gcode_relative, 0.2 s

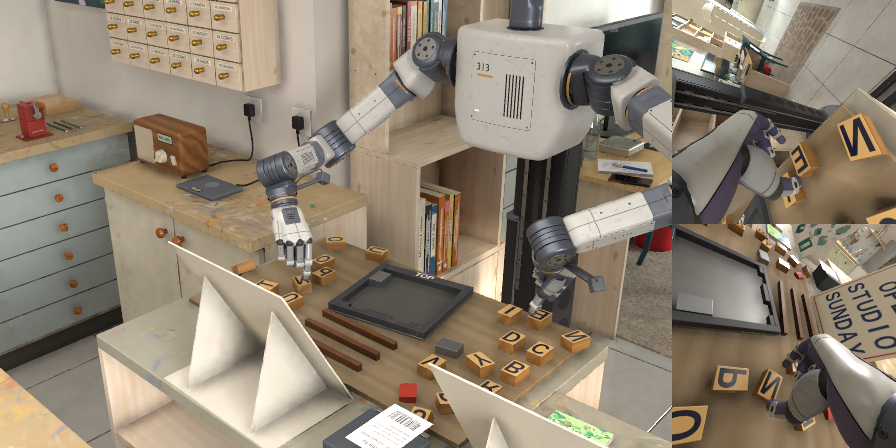R 559 -206 65, 0 0 -100, 44 90 0, 33, tips 15 14 124, 15 80 125, 6 43 74, -10 41 66, -21 39 60. L 340 262 64, 0 -38 -93, 100 0 -1, 33, tips 15 -14 124, 15 -80 125, 6 -44 74, -10 -40 66, -21 -40 60. Base. Camera 1596 930 825, -65 -65 -39, -70 72 -2

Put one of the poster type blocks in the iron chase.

T1 G91 G1 X0.2 Y0.2 Z-3.2 A0.0 B0.0 C0.0 S32.8
T2 G91 G1 X0.0 Y0.0 Z0.0 A0.0 B0.0 C0.0 S33.5
